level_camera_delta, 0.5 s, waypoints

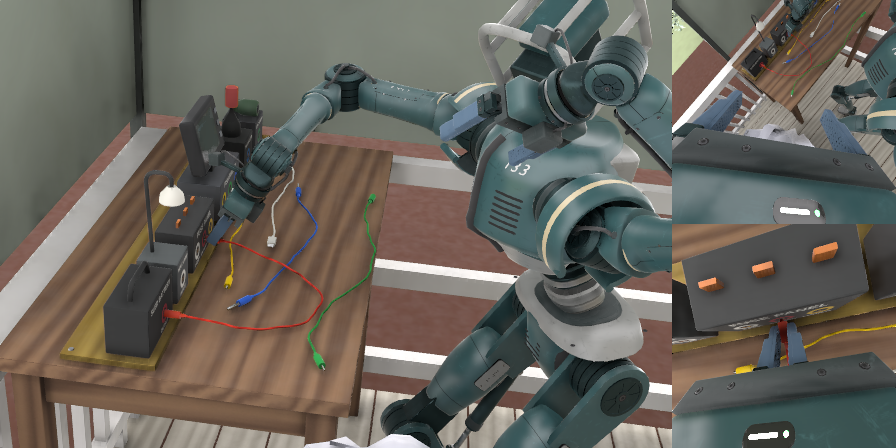R -175 873 1585, -50 86 6, 13 0 99, 11. L 222 446 1099, -54 67 51, 84 39 37, 110. Base. Camera 1747, 3 46 89, 100 -7 0

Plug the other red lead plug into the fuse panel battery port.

R488502502500500501489 L499500500 B500500500
